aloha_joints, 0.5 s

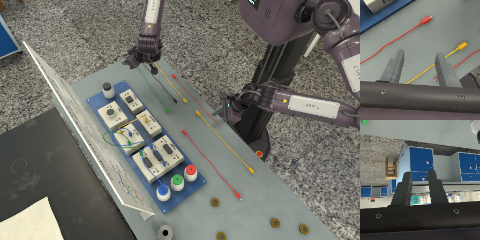R joints 80 25 -116 77 -84 -49 33, 566 -309 161, 41 -66 -63, 84 54 -1, 23. L joints 41 72 -88 131 -17 -42 79, 366 152 150, 47 -27 -84, -50 -87 0, 46. Torso joints 920. Base. Camera 761 572 1046, -25 -46 -85, -88 47 1
[0.708, 1.263, -1.537, 2.291, -0.295, -0.729, 1.374, 0.42, 1.392, 0.435, -2.022, 1.348, -1.470, -0.851, 0.583, 0.21, 0.920, 0.000, 0.000, 0.000]

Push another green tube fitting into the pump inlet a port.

[0.711, 1.253, -1.534, 2.288, -0.307, -0.737, 1.383, 0.42, 1.393, 0.439, -2.024, 1.346, -1.457, -0.850, 0.571, 0.21, 0.920, -0.005, 0.068, -0.200]
